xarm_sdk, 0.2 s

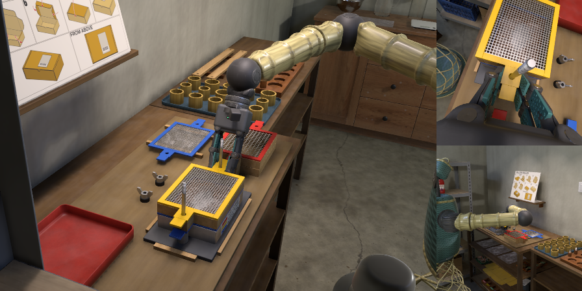R 674 22 87, -1 50 -87, 100 1 0, 31. Base. Camera 357 951 675, 30 -83 -48, -93 -37 6
arm.set_servo_cartesian([673.7, 22.1, 86.8, -179.8, -30.0, 90.3])
arm.set_gripper_position(239)
base.move(0.0, 0.0, 0.0)

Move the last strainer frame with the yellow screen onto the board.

arm.set_servo_cartesian([674.4, 23.0, 104.2, -180.2, -32.2, 90.5])
arm.set_gripper_position(0)
